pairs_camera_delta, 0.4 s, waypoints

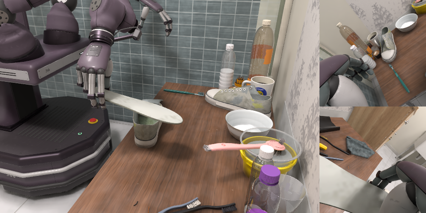R -154 -15 731, -5 91 42, -13 41 -90, 33, tips 15 13 139, 24 62 141, 6 61 140, -9 32 69, -22 32 62. L -32 -331 1215, 0 89 46, -96 -13 26, 114, tips 15 24 137, 21 -109 141, 4 -109 141, -13 -110 136, -28 -111 118. Camera 521, 0 -89 -46

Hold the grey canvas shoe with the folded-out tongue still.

R: position x=+29 y=-7 z=-6 rotation rx=-1.8 ry=-27.4 rz=-10.6 grip=-2 thumb thumb_x=+1 thumb_y=+1 thumb_z=+0 index index_x=-1 index_y=-2 index_z=+0 middle middle_x=+0 middle_y=+0 middle_z=+0 ring ring_x=+0 ring_y=+0 ring_z=+0 little little_x=+0 little_y=+0 little_z=+0 | L: position x=+0 y=+0 z=+0 rotation rx=+0.0 ry=+0.0 rz=-0.1
